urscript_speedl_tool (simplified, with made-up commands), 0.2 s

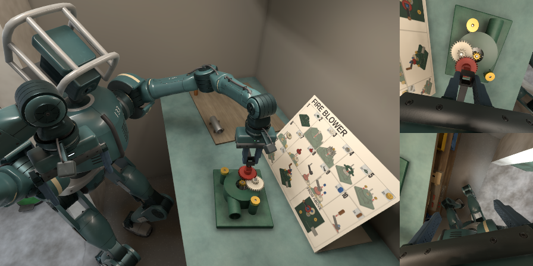R -252 430 319, -1 100 0, -72 0 -69, 110. L 165 577 520, 0 100 -1, -100 0 -1, 26. Base. Camera 733, 0 67 75, 100 -1 0

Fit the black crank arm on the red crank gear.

right: speedl(in_tool([0.000, 0.000, 0.000, 0.00, 0.00, 0.00]), a=5)
right: rq_move(0)
left: speedl(in_tool([-0.006, -0.004, 0.009, 0.01, -0.07, -0.03]), a=5)
left: rq_move(255)
set_base([0.000, 0.000, 0.00])
